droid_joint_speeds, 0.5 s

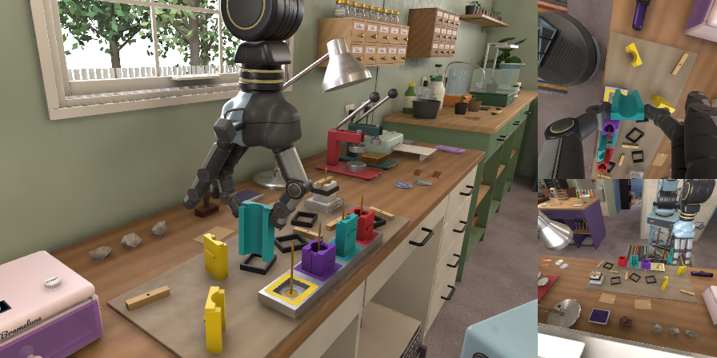R joints -19 17 11 124 -6 37 -1, 521 252 189, 3 1 -100, 81 59 3, 48, tips 0 -37 176, 30 105 172, 0 34 178, -30 98 175. Torso joints 471. Camera 32 463 415, 86 -40 -32, -42 -91 1

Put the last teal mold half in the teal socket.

[0.52, -0.07, 0.16, -0.06, 0.01, 0.14, -1.51, 0.78, 0.000, 0.000, 0.000, 0.000, 0.000, 0.000, 0.000, 0.000, 0.000, 0.000, 0.000, 0.000, 0.000]
